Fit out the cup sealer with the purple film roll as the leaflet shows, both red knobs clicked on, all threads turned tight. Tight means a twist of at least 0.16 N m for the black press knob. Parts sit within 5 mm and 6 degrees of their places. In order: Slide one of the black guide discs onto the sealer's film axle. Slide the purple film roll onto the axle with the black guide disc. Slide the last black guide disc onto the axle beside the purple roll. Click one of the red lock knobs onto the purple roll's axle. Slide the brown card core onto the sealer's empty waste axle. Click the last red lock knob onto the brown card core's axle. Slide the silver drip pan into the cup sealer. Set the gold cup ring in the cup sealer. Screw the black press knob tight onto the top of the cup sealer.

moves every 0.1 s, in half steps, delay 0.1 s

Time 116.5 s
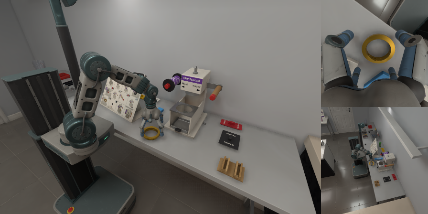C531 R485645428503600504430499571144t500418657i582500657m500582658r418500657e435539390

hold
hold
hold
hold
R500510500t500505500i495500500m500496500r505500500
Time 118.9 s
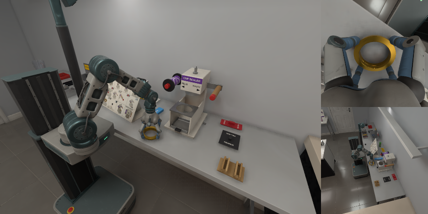C531 R483655430500600500431500572110t500437657i564500657m500566657r435500657e439543395

R500470500
R501450499500502500500
R504438496501504501500
R514428491501510501500
R526414483504516501500
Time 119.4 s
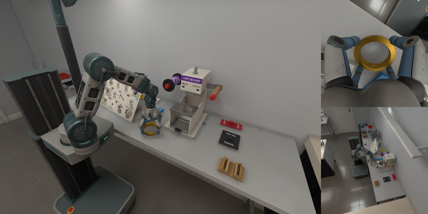C531 R484644429500600501432499574110t500437657i564500657m500566657r435500657e436540392

R537406479504518501500
R547406477504518501500
R556410483504518501500
R565414491504520501500
R574424499503522500500
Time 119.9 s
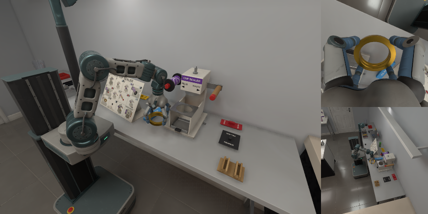C531 R495620424500600505446496584110t500437657i564500657m500566657r435500657e434537386

R581434511500522500500
R588450525499520501500
R593470537496520502500
R593492548494520500500
R590508559493520499500
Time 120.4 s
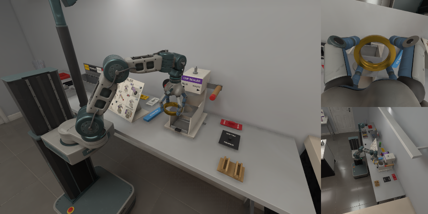C531 R518606430499600504463496593110t500437657i564500657m500566657r435500657e451543395

R577516561493518499500
R559516558496516499500
R541508550499510499500
R528500541e522518554
R520498529i474501497r526501498e512510540
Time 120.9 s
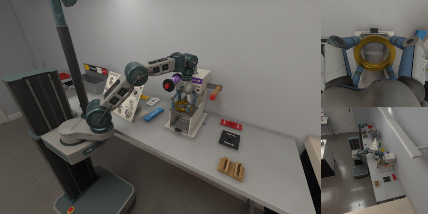C531 R534610443499600499476500597110t500437657i564500657m500566657r435500657e468554414

R511498515i474501497r526501498e507508519
Ri474501497r526501498e503504503
Ri474501497r526501498
R499498501i474501497r526501498
Ri474502497r526502498
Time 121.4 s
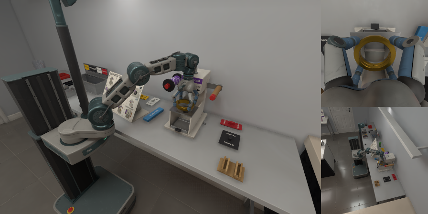C531 R536610446500600500476500597110t500437657i564500657m500566657r435500657e470555420

Ri474502497r526502498
R500500500i474502497r526502498
R502508504i474502497r526502498
R502516507501502499500i474502497r526502498e508512491
R503520505i474502497r526502498e513520485
R501520499i474502497r526502498e512518481
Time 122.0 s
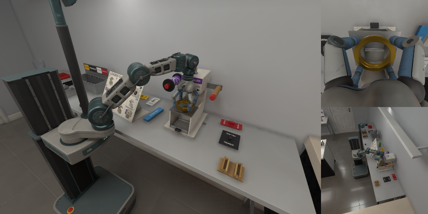C531 R536612447500600500476500597110t500437657i564500657m500566657r435500657e470557419

R497522500i474502497r526502498e506514484
R497520500i474502497r526502498e503514487
R499520501i474502497r526502498
Ri474502497r526502498
Ri474502497r526502498
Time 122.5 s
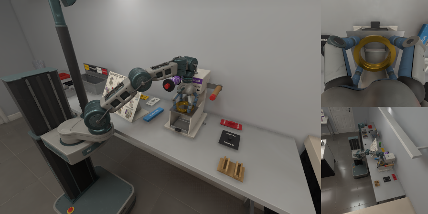C531 R536615447502600500477500597110t500437657i564500657m500566657r435500657e472561415

Ri474502497r526502498
Ri474502497r526502498
R499512501i474502497r526502498
R497504500i474502497r526502498
R497500500i474502497r526502498
R496500499i474502497r526502498
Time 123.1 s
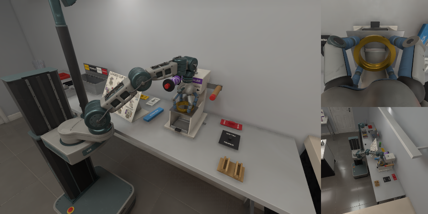C531 R537614447502600500476500597110t500437657i564500657m500566657r435500657e472560415

R496502499i474502497r526502498
R497506500i474502497r526502497
R499508499i474502497r526503497
R499508499i474503497r526503497
R499508499i474503497r526503497
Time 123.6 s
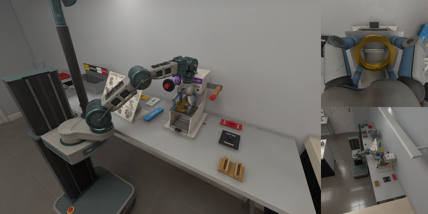C531 R536615447501600500476500597110t500437657i564500657m500566657r435500657e472559416

Ri474503497r526503497
Ri474503497r526503497
Ri474503497r526503497
R500500500i474503497r526503497
Ri474503497r526503497
Ri474503497r526503497
Rt500512500i480502499m500481500r520502499
Rt500504500i493501500m500494500r507501500
R499496499t500499500i501500500m500501500r499500500
R499480499t500497500i503500500m500503500r497500500
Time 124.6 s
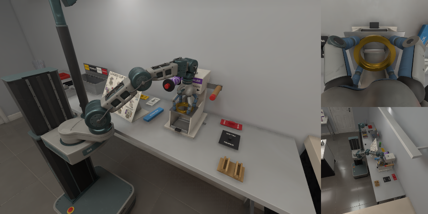C531 R536617447500600500476500597111t500437657i564500657m500567657r435500657e472561415

R497462495t500495500i505500500m500505500r495500500
R486452480t500490500i509500500m500509500r491500500
R472452459t500492500i507500500m500505500r494500500
R457458437t500496500i504500500m500502500r497500500
R439468433503502500500m500499500
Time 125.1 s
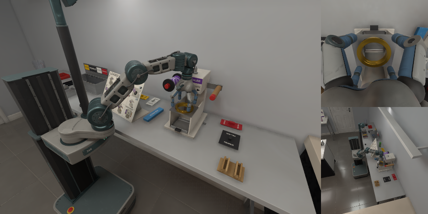C531 R533608443501600500476500597129t500427657i572500658m500574657r426500657e467552415

R423478439504504498500
R416486447507508498500
R428492457506508500500
R447498469504506501500
R472502483501504501500
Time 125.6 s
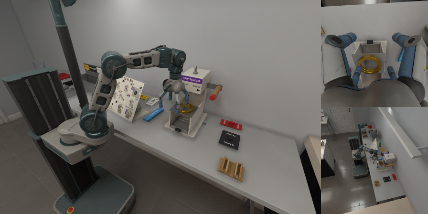C531 R515602428503600504481496598129t500426657i573500658m500574657r426500657e447539397

hold
hold
hold
hold
hold
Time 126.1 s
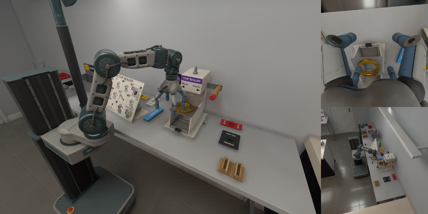C531 R512602426502600505483495598129t500426657i573500658m500574657r426500657e444537395

B496500500
B490500500
B484500500
B477500500
B470500500
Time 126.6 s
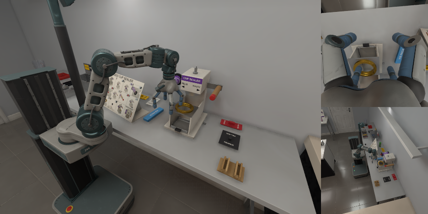C531 R507602428502600505483495598129t500426657i573500658m500574657r426500657e440537397

B464500499
B459500499
B454500499
B448500499
B443500499
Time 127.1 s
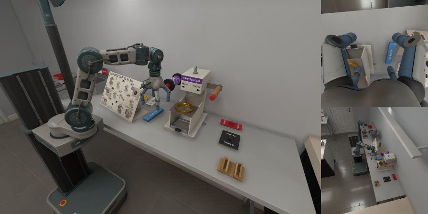C531 R488602439502600505483495598129t500426657i573500658m500574657r426500657e422537407

B440500499
B437500499
B434500499
B432500499
B430500499
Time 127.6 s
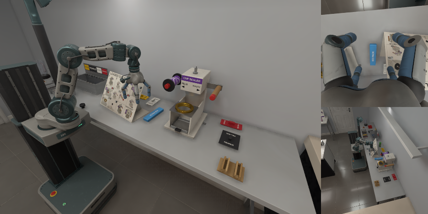C531 R457602457502600505483495598129t500426657i573500658m500574657r426500657e393537424

B429500499
B430500499
B430500498
R500500500 B431500498
B433500499
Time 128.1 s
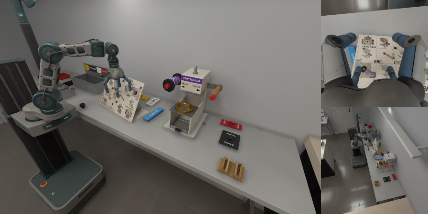C531 R424602476502600505484495599129t500426657i573500658m500574657r426500657e359537444

B436500499
B438500499
B442500499
B446500499
B451500499
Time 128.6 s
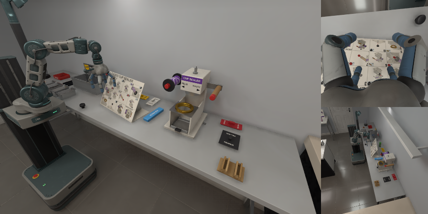C531 R394602494502600505484495599129t500426657i573500658m500574657r426500657e328537462

B456500499
B462500500
B468500500
B474500500
B481500499
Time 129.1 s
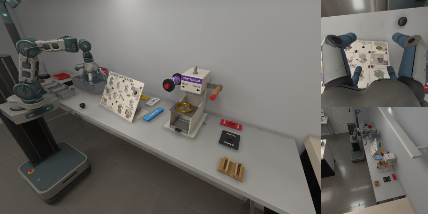C531 R375602505502600505484495599129t500426657i573500658m500574657r426500657e308537474

B488500500
B494500500
hold
hold
R487520502504502501500t500504500i498500500m500497500r502500500
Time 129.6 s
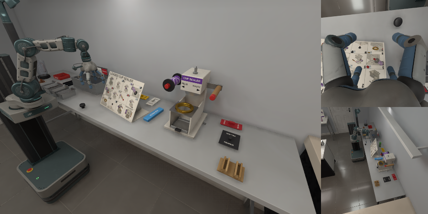C531 R371602507502600505484495599129t500426657i573500658m500574657r426500657e303537477

R472542508511504502500t500513500i488500500m500487500r512500500
R455562509517504504500t500513500
R445572508522506505500t500513500i488500500m500488500r512500500
R438578507525508505500t500513500i488500500m500488500r512500500
R432576505526510504500t500512500i488500500m500488500r512500500
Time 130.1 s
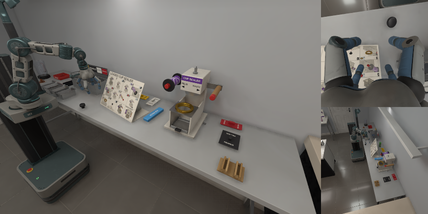C531 R362616509500598518489482598099t500442657i561500658m500560657r439500658e298536472

R428572504526510504500t500512500i488500500m500488500r512500500
R425570501524510502500t500505500i488500500m500488500r512500500
R426566500521510503500t500505500i495500500m500495500r510500500
R428560498520510501500t500504500i494500500m500495500r505500500
R440546499514508502500t500502500i496500499m500496499r503500499
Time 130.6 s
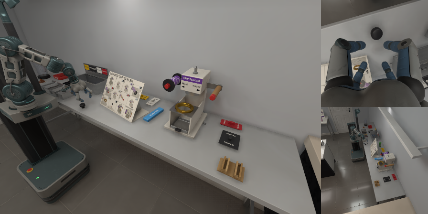C531 R343635510500593538498462592071t500456657i546500658m500546658r456500658e290534464

R456532499510506501500t500508498i485500496m500485496r513500496
R479518500t500503500i494500499m500495499r506500499
R493506499t500509498i487500497m500488497r513500497
Rt500496501i506500502m500506502r494500502
Rr493500502
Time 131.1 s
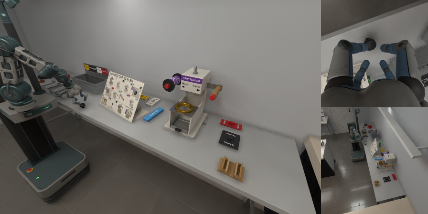C531 R335641511502590544502456590051t500464656i533500655m500534655r467500655e287534462

hold
R500508500t500504501i497500501m500497501r503500501
R500524500t500504500i495500500m500496500r504500500
R500538500500500503500t500505500i495500500m500495500r505500500
R500542500t500505500i494500500m500495500r505500500
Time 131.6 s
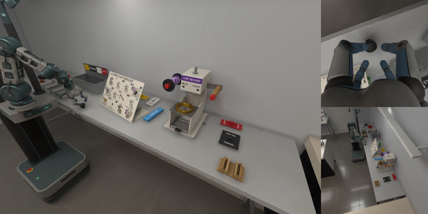C531 R335644511501590544502456590056t500462657i537500658m500537657r463500657e289534462

R500540500t500505500i495500500r505500500
R500536500t500505500i495500500m500495500r505500500
R501528498t500505500i495500500m500495500r505500500
Rt500505500i495500500m500495500r505500500
R498502499t500505500i495500500m500495500r505500500
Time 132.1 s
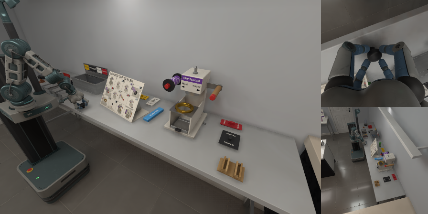C531 R335653511500590544502456590042t500470657i530500658m500531657r470500657e297537464

Rt500502500i500500499m500501500r500500499
Rt500507497i488500495m500488495r512500495
Rt500514493i477500489m500477489r523500489
Rt500519490i469500484m500469484r530500484
Rt500517492m500472486
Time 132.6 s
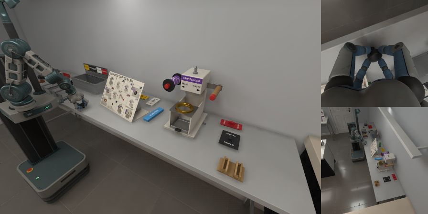C531 R335653511500590544502456590033t500474656i527500657m500527656r472500657e297537464

Rm500474487r529500485
R501498498m500475487
R501482498
R500462500
R500446506500502497500
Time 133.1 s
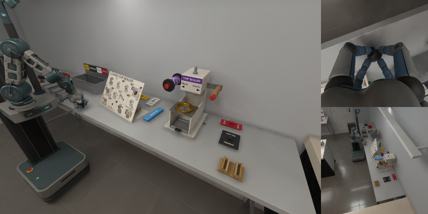C531 R335650511500590544502456590031t500475656i527500657m500525656r473500657e296537464

R504438511500504497500
R509428526497508497500
R513416543495510496500
R517412557495512496500
R520414559495512496500
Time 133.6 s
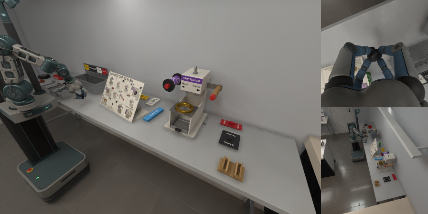C531 R337631517506591541507458591031t500475656i527500657m500525656r473500657e282533463

R523416559497512497500
R522416561497514497500t500515493i470500483m500476488r530500484
R522414561498514496500
R520414559500514494500
R520414557500516494500
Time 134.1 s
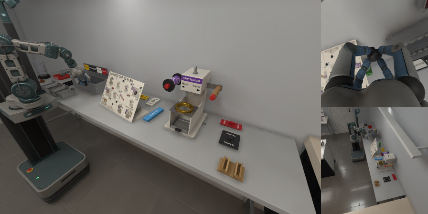C531 R343609533514592537517461590031t500475656i527500657m500525656r473500657e278532467

R519414558501516496500
R519414558503516497500
R517414557504516495500
R513412556504518495500
R510412556505518494500
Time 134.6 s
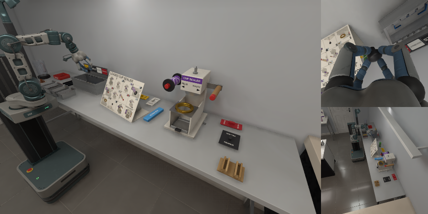C531 R348585548523591536529459586031t500475656i527500657m500525656r473500657e281532475

R509414558505516494500
R507420553504514495500
R503436542503510497500
R501456530501506498500
R501478514
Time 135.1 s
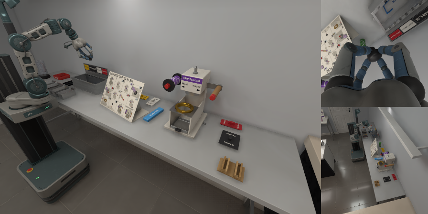C531 R350565561530589535538455581031t500475656i527500657m500525656r473500657e285532486

hold
hold
R500500500501500498500
hold
hold
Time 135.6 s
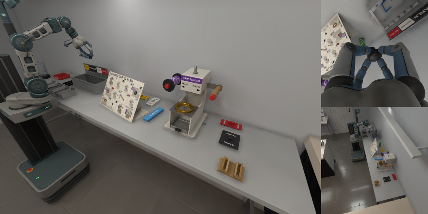C531 R350564562531588535538454580031t500475656i527500657m500525656r473500657e285532489

B501500500
B504500500
Rt500514494i469499483r530499484 B509500500
B515500500
Ri469499483m500477489r530499484 B520500500
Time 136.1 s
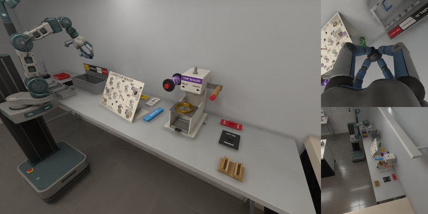C531 R352564561531588535538454580031t500475656i527500657m500525656r473500657e287532488

Ri469499483r530499484 B525500500
Ri469499482r530499483 B530500500
Ri469499482m500477488r530499483 B534500500
Ri469499482r530499483 B538500500
Ri469499482r530499483 B543500501
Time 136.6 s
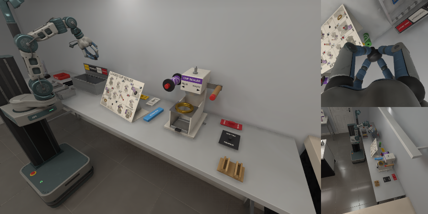C531 R368564551531588535538454580031t500475656i527500657m500525656r473500657e303532478

Ri469499482r530499483 B547500501
Ri469499482r530499483 B551500500
Ri469499482r530499483 B554500500
Ri469499482r530499483 B557500500
Ri469498482r531498483 B560500501
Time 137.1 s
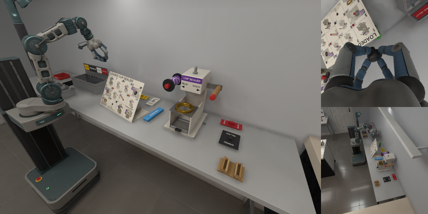C531 R390564538531588536538454580031t500475656i527500657m500525656r473500657e322532466

Ri469498482r531498483 B563500501
Ri469498482r531498483 B566500501
Ri469498482r531498483 B568500500
Ri469498482r531498483 B569500500
Ri469498482r531498483 B571500500
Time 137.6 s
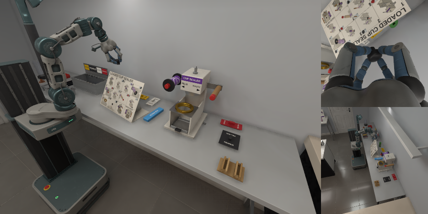C531 R421564520531588536538454580031t500475656i527500657m500525656r473500657e353532448

Ri469498482r531498483 B572500501
Ri469498482r531498483 B572500501
Ri469498482r531498483 B573500501
Ri469498482r531498483 B573500500
Ri469498482r531498483 B572500500
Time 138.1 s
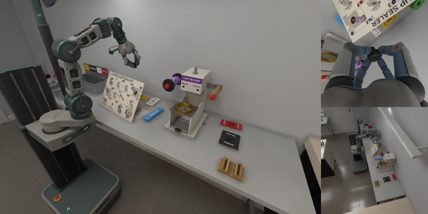C531 R455564499531588536538454580031t500475656i527500657m500525656r473500657e388532427

Ri469498482r531498483 B571500500
Ri469498482r531498483 B571500501
Ri469498482r531498483 B569500501
Ri469498482m499477489r531498483 B567500501
Rt500513495i469498482r531498483 B565500500
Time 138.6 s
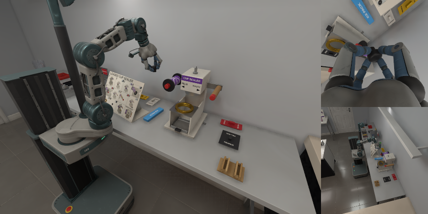C531 R489564479531588536538454580031t500475656i527500657m500525656r473500657e422532407

Ri469498482m499477489r531498483 B563500500
Ri469498482m499477489r531498483 B560500500
Ri468498481r531498482 B557500501
Ri468498481r531498482 B554500501
Ri468498481r531498482 B550500501
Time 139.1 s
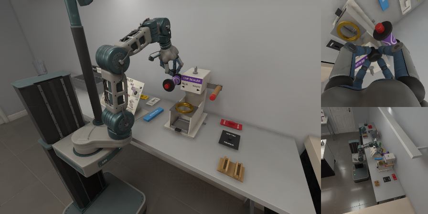C531 R518564462530588536538454581031t500475656i527500657m500525656r473500657e451532390

Ri468498481r531498482 B546500500
Ri468498481r531498482 B542500500
Ri468497481r531497482 B538500500
Ri468497481r531497482 B533500500
Ri468497481r531497482 B528500500
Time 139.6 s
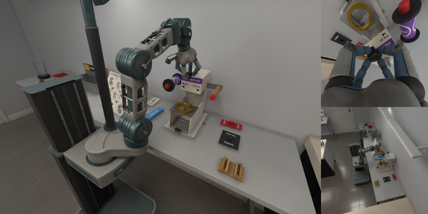C531 R539564450530588536538454581031t500475656i527500657m500525656r473500657e473532377

Ri468497481r531497482 B524500500
Ri468497481r531497482 B519500500
Ri468497481m499478489r531497483 B514500500
Ri468497481m499478489r531497483 B509500500
Ri468497481m499478489r531497483
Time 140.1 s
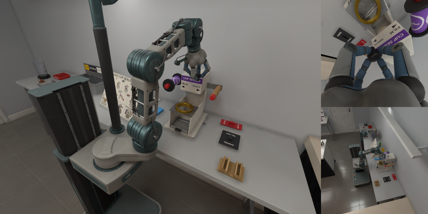C531 R548564444530588536538454581031t500475656i527500657m500525656r473500657e484532371

Ri468497481m499478489r531497483
Ri468497481m499478489r531497482
Ri468497481m499478489r531497482
Ri468497481m499478489r531497482
Ri468497481m499478489r531497482
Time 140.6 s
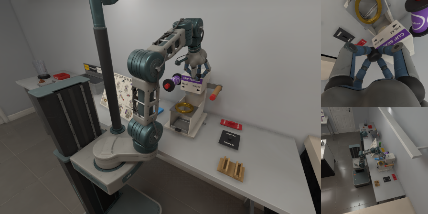C531 R549564444530588536538454581031t500475656i527500657m500525656r473500657e484532370

Ri468497481m499478489r531497482
Ri468497481m499478489r531497482
Ri468497481m499478489r531497482
Ri468497481m499478489r531497482
Ri468497481m499478489r531497482
R499492507500502500500i468497481m499478489r531497482
R499474523503506503500i468497481m499478489r531497482
R500456545505510504500i468497481m499478489r531497482
R507444565506514505500i468497481m499478489r531497482
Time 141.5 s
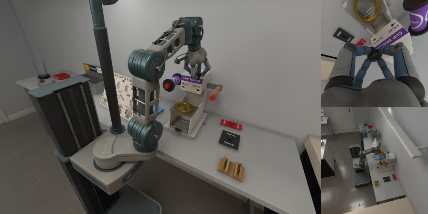C531 R548561446531588536539454580031t500475656i527500657m500525656r473500657e485532372

R511444581508518507500i468497481r531497482
R515456593510524506500i468497481r531497482
R517470590510524506500i468497481m499478490r531497482
R510486573507520504500i468497481m499478490r532497482
R509498548506514502500i468497481m499478490r532497482
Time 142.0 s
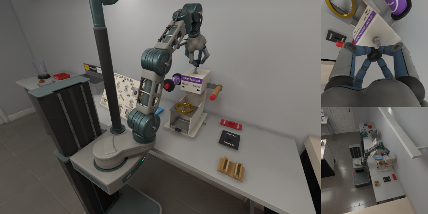C531 R551549467531587537555451568031t500475656i527500657m500525656r473500657e493536400

R504498522i468497481r532497482
Ri468497480m499478489r532497482
Ri468497480m499478489r532497482
Ri468497481r532497482
Ri468497481m499478489r532497482
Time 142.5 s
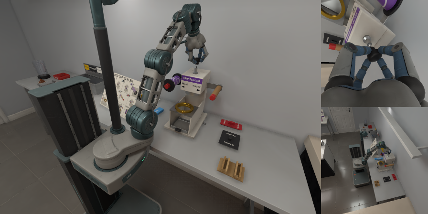C531 R552549474532587537560451563031t500475656i527500657m500525656r473500657e494539408

R500500500i468497481r532496482
Ri468496481m499479490r532496482
R498502499501500496500i468496481m499479490r532496482
R497508497506500490500i468496481m499479490r532496482
R493510496509500489500i468496480m499479489r532496481
R493512496507500492500i468496480m499479489r532496481
